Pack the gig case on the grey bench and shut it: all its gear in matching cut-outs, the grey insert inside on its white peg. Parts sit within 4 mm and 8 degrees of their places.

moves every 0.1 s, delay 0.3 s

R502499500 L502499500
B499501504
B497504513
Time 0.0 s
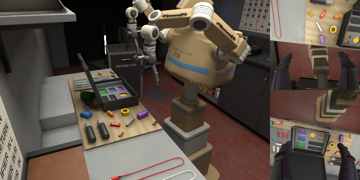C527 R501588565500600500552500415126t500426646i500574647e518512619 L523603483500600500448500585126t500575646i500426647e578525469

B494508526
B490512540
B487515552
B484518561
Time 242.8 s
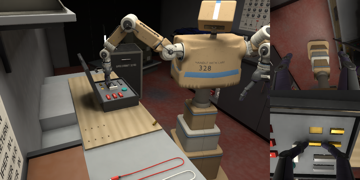C527 R456650568500600500461500592039t500472646i500527646e500540553 L653618458500600500401500488126t500575646i500426647e689539501

R521493456507514493500
R527500449507515494500
R532503448505515497500
R537503450503514500500
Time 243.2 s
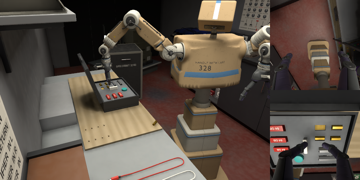C527 R460642559506600506471496596040t500471646i500528646e503534542 L653618458500600500401500488126t500575646i500426647e689539501

R539502452501514502500
R541502453499514504500
R542503453498513505500
R543505454498513504500e504496502
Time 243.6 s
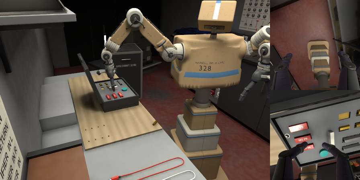C527 R473643537511599512491489599040t500471646i500528646e509530533 L653618458500600500401500488126t500575646i500426647e689539502

R544506455499514504500e491505511
R544506456499513503500e481515510
R545507457500513502500e475524499
R544509457499513502500e474530486
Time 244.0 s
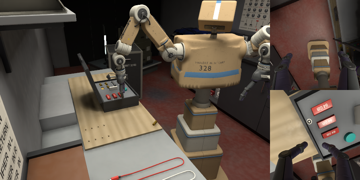C527 R490646517506599509511490599040t500471646i500528646e511528533 L653618457500600500401500488126t500575646i500426647e689539502

R545509457499513502500e483526470
R548509459498513502500e496519457
R549510461496514502500e508513452
R546509466495513502500
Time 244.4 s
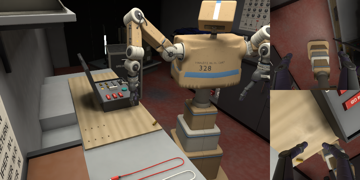C527 R508650499504600508530491595040t500471646i500528646e502538528 L653618458500600500401500488126t500575646i500426647e689539502

R540507472495510502500
R529504481496507501500e511507473
R520502488497505500500e503510484
R510500495e498507493
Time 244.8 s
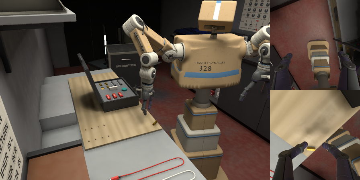C527 R527654483501600504547496588040t500471646i500528646e508541509 L653618457500600500401500488126t500575646i500426647e689539502

R505500499498501500500
R502499500
hold
hold
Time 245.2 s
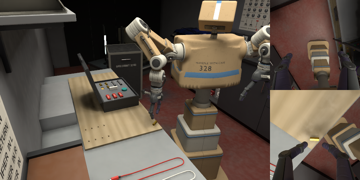C527 R534655478500600501552499585040t500471646i500528646e509544505 L653618458500600500401500488126t500575646i500426647e689539502

hold
hold
hold
R501498502
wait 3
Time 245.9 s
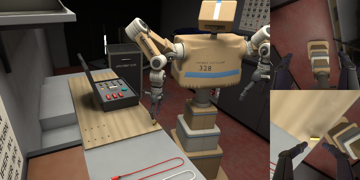C527 R534655478500600500553500585040t500471646i500528646e508544505 L653618458500600500401500488126t500575646i500426647e689539502

R501507501500499500500t500495500i500505500
R501516501
R500522501t500496500
R500522501
R501517501500500499500
R501508501
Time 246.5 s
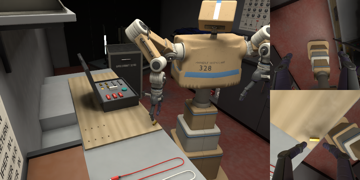C527 R534659478500600500552500586046t500468646i500531646e508546503 L653618458500600500401500488126t500575646i500426647e689539502

R501502501
hold
hold
hold
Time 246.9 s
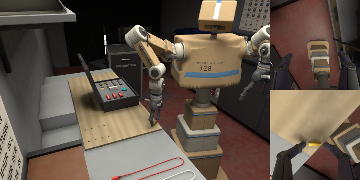C527 R534667478501600500552499586049t500467646i500533646e508552498 L653618458500600500401500488126t500575646i500426647e689539502

Rt500512500i500488500
Rt500504499i500495499
Rt500503500i500497500
Rt500505500i500495500
Rt500504501i500496501
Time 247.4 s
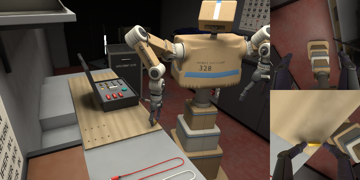C527 R534667478501600500552499586036t500473646i500526646e508552498 L653618458500600500401500488126t500575646i500426647e689539502

Rt500505500
Ri500496499
Rt500509497i500487496
Rt500514495i500479492
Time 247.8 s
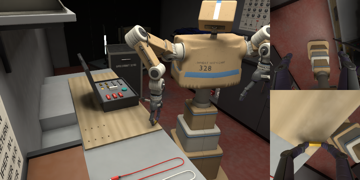C527 R534667478501600500552499586031t500476646i500524647e508552498 L653618458500600500401500488126t500575646i500426647e689539502

Rt500514495
R501494501t500515495i500478492
R501485501t500516495i500477492
R497480504500502500500
R490479508501507500500
R487484510502509500500
R490490508502507500500
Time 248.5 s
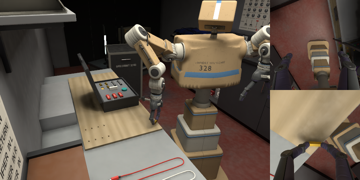C527 R534663478501600500552500585030t500477646i500524646e507549502 L653618457500600500401500488126t500575646i500426647e689539502

R495495505501504500500
hold
Rt500514495i500478492
R501498501501500501500
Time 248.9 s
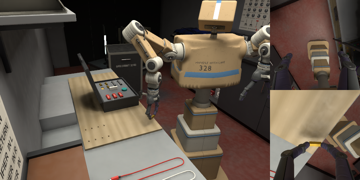C527 R529658481501600502560498580030t500477646i500524646e504547508 L653618458500600500401500488126t500575646i500426647e689539502

hold
hold
hold
R493495507500505500500
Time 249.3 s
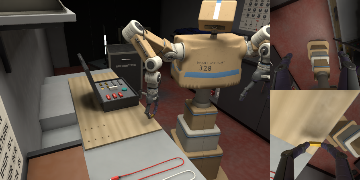C527 R529658481501600502561497579030t500477646i500524646e504546508 L653618458500600500401500488126t500575646i500426647e689539502

R483491514501512500500
R471487523502520499500
R461484531503526500500e485494546
R456483538503530501500e492488551
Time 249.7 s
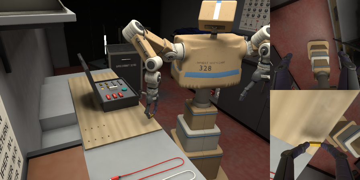C527 R528657482501600503563497577030t500477646i500524646e504546509 L653618457500600500401500488126t500575646i500426647e689539502

R453482541502532502500e500484551
R452482543502533502500e506483548
R452482544502533503500e510484541
R454484544502533503500e511487535
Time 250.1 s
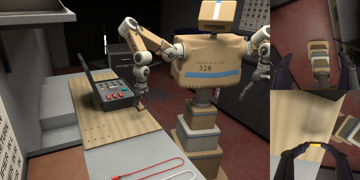C527 R513652493503600505586494551030t500477646i500524646e498544528 L653618458500600500401500488126t500575646i500426647e689539502

R454486545503533503500
R454490546503533502500
R454493546502532502500
R455495548502532501500
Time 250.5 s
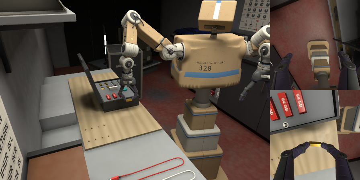C527 R491645513504600506600496500030t500477646i500524646e502536551 L653618458500600500401500488126t500575646i500426647e689539501

R456496550502532501500
R457497551502532502500
R458498551501532503500
R459498551499533504500
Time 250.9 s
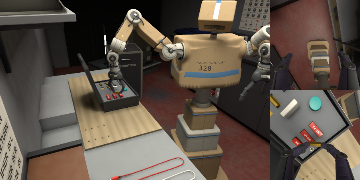C527 R472643533506600507589498455030t500477646i500524646e503538559 L653618458500600500401500488126t500575646i500426647e689539501

R462499550497532505500
R470501543497526506500
R480504532498519505500
R490508517499510504500
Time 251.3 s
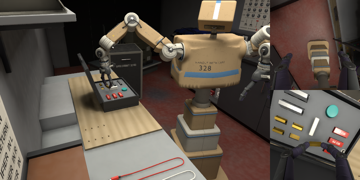C527 R454642554505600503559499419030t500477646i500524646e500545565 L653618458500600500401500488126t500575646i500426647e689539501

R496510506
R500507500501500501500
R501503500
hold
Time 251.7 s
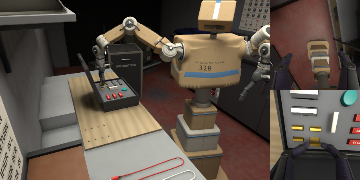C527 R446645565500600499539499408030t500477646i500524646e499550570 L653618458500600500401500488126t500575646i500426647e689539501

hold
hold
hold
hold
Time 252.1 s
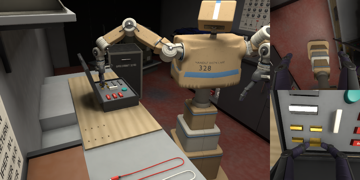C527 R446647564500600500539500408030t500477646i500524646e498550569 L653618458500600500401500488126t500575646i500426647e689539501

R501499500
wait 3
R502502501499500500500
R502507501
R502509501
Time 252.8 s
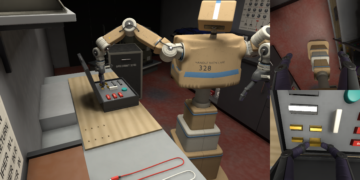C527 R446647564500600500539500408030t500477646i500524646e498550569 L653618458500600500401500488126t500575646i500426647e689539501

R501507501
R501504501
R501502502
hold
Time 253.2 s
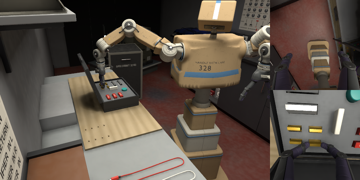C527 R446651564500600499539499408030t500477646i500524646e498552570 L653618458500600500401500488126t500575646i500426647e689539501

hold
hold
Rt500508498i500488497
Rt500499500i500499500
Rt500498500i500502500
Rt500496500i500504500
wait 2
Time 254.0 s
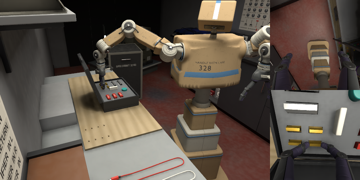C527 R446652564500600500539500408032t500475646i500524647e497553570 L653618458500600500401500488126t500575646i500426647e689539501

Rt500498500
hold
R501494501
R501487501
R501477501
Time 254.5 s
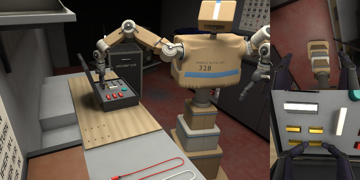C527 R446652564500600500539500408040t500472646i500528647e497553570 L653618458500600500401500488126t500575646i500426647e689539501

R501469501500500499500
R501469501
R501476501500500500500
R501485501
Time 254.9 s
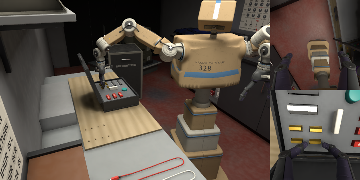C527 R446647564500600500539500408040t500471646i500528647e499550570 L653618458500600500401500488126t500575646i500426647e689539501

R502492501
hold
hold
hold
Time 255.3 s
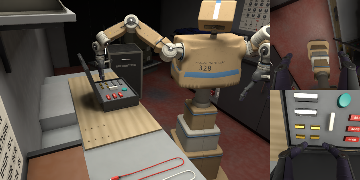C527 R446637564500600500539500408040t500471646i500528647e501545568 L653618458500600500401500488126t500575646i500426647e689539501

B500501497
B501503487
R501498502 B503505473
B504508458
B506510445
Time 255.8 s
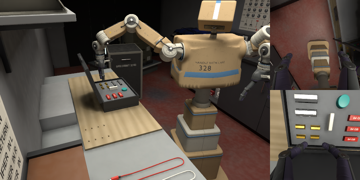C527 R447637565500600500538500408040t500471646i500528647e502544570 L653618457500600500401500489126t500575646i500426647e689539500

B507512434
B507513429
B508514423
B508514425
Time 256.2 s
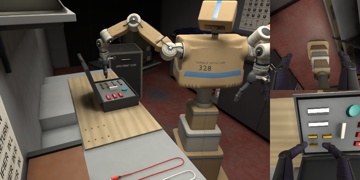C527 R452637584500600500528500404040t500471646i500528647e507544581 L645618454500600500400500499126t500575646i500426647e686539493

B508513427
B507512434
B506510445
B504508457
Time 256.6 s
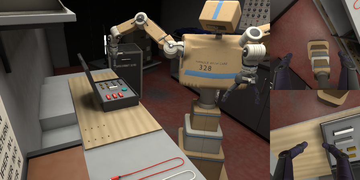C527 R467637617500600500507500400040t500471646i500528647e521544603 L629618450500600500402500520126t500575646i500426647e677539479

B503506470
B501503485
hold
hold
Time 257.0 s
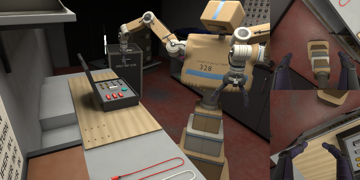C527 R485637642500600500489500401040t500471646i500528647e536545619 L615618448500600500407500537126t500575646i500426647e667539469

hold
hold
hold
R497495494500499500500t500491500i500510500
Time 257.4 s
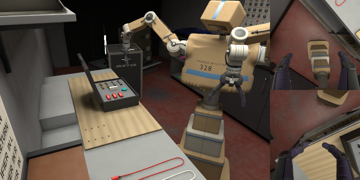C527 R487637644500600500488500401040t500471646i500528647e537545620 L613618449500600500408500539126t500575646i500426647e666539469

R490492485499498500500t500479500i500522500
R482486474498496501500t500474500i500527500
R476481465498495502500
R473478458498494504500
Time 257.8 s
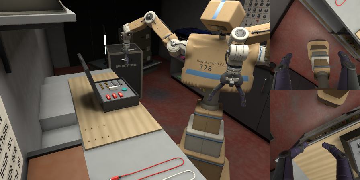C527 R486636642500600500489500401048t500467646i500532647e535544618 L614618449500600500408500539126t500575646i500426647e666539469

R472476453497494505500
R473474452497493506500
R473474453497493507500
R474474453498493509500
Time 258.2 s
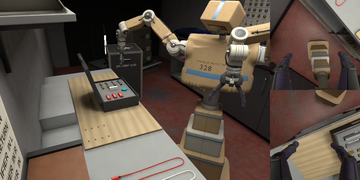C527 R475628627497600497496497400095t500444646i500555647e532540612 L613618449500600500408500539126t500575646i500426647e666539469

R475474453498493509500
R475473452497493509500
R475473452497493509500
R475473452498493509500
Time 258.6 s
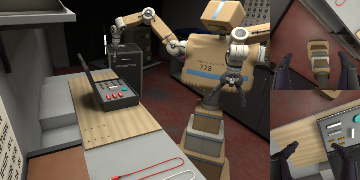C527 R463618606487599494507495400096t500444646i500556647e530536606 L614618449500600500408500539126t500575646i500426647e667539469

R475473451498493509500
R475473451498493508500
R476473452499493508500
R476473452499493509500
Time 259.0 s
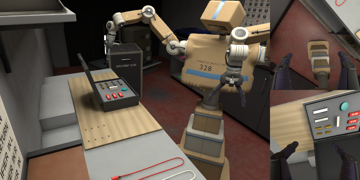C527 R451607586476596490517494402096t500444646i500556647e527534597 L614618449500600500408500539126t500575646i500426647e667539469

R477473451498493509500
R477474452498493509500
R477474452499493509500
R479476456499494509500
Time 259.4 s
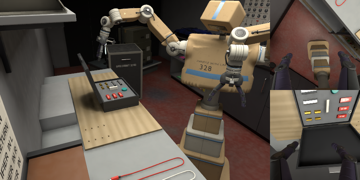C527 R440597565466593486528496404096t500444646i500556647e522532585 L613618448500600500408500539126t500575646i500426647e667539469

R483479463499496508500
R489484475499497506500
R494489485500498504500
R498494493
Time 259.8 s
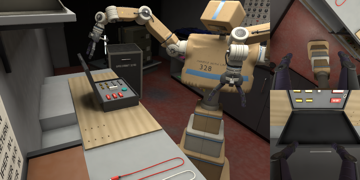C527 R430587545457589482537498407096t500444646i500556647e519534571 L613618448500600500408500539126t500575646i500426647e667539469

R500497497
hold
R502498501
hold
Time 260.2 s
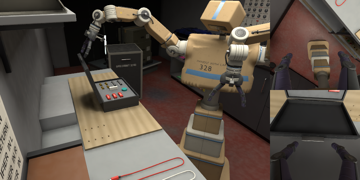C527 R427584539454587481538500408096t500444646i500556647e518535567 L614618449500600500408500539126t500575646i500426647e667539469

hold
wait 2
R503498503
hold
hold
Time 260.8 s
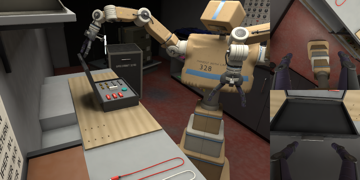C527 R427584539454587481539500408096t500444646i500556647e518535567 L614618449500600500408500539126t500575646i500426647e667539469

hold
R497503502
R491509503499500501500
R491515503
R495516503
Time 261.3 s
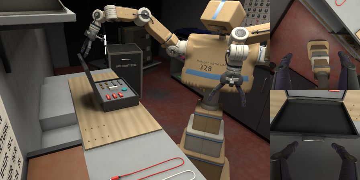C527 R427583540454587481539500408096t500444646i500556647e518535567 L614618449500600500408500539126t500575646i500426647e667539469

R500512502
R502506501
R503501500
hold
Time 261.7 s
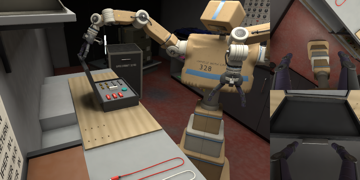C527 R423589541454586480539500408096t500444646i500556647e515538568 L613618449500600500408500539126t500575646i500426647e667539469

hold
hold
Rt500514500i500488500
hold
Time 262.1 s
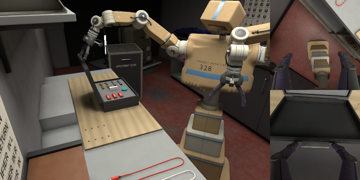C527 R423592540453586480539500408096t500444646i500556647e515538569 L614618449500600500408500539126t500575646i500426647e667539469

Ri500488500
Rt500501500i500501500
Rt500498500i500490500
Rt500506500i500479498
Rt500513499i500470496
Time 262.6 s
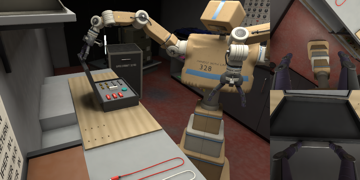C527 R423592540453586480539500408078t500454646i500548647e515538569 L614618449500600500408500539126t500575646i500426647e667539469

R502499502t500514499i500474496
R506497505500500499500t500519498i500471495
R514495508i500471495
R526492513501500498500
R540491519502501497500i500470495
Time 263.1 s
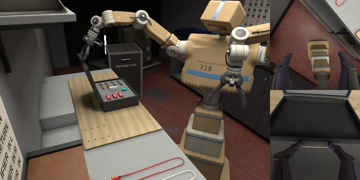C527 R423592540453586480539500408074t500454646i500545647e515538569 L614618448500600500408500539126t500575646i500426647e667539469

R548493522502501495500
R551497523502500495500e521488535
R552502524502500494500e516498540
R551507524502500494500e510507541
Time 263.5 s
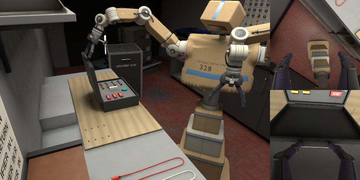C527 R435589545456588482538500408074t500455646i500545647e524530580 L614618448500600500408500539126t500575646i500426647e667539469

R551512523503500494500e507513540
R550516523503500494500e508514536
R548521522503500494500
R547526521503500494500
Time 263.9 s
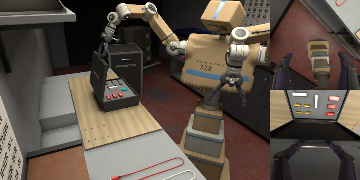C527 R455591553461591483539499408074t500455646i500546647e530532599 L614618449500600500408500539126t500575646i500426647e666539469

R543530520503500494500
R540533519502500494500
R537537518502500494500
R534541516503500494500
